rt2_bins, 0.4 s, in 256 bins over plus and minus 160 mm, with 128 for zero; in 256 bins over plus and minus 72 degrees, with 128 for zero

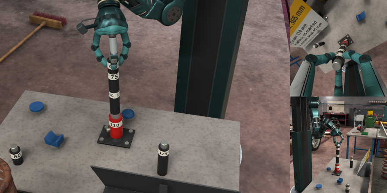R 485 -101 306, 18 13 -98, -77 -60 -22, 24, tips 0 -19 150, 18 11 151, -18 10 151. Base. Camera 1234 384 924, -68 -35 -64, -46 89 2

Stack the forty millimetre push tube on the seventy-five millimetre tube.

0 128 128 128 128 128 128 217 128 105 142 160 144 154 96 144 153 128 128 128
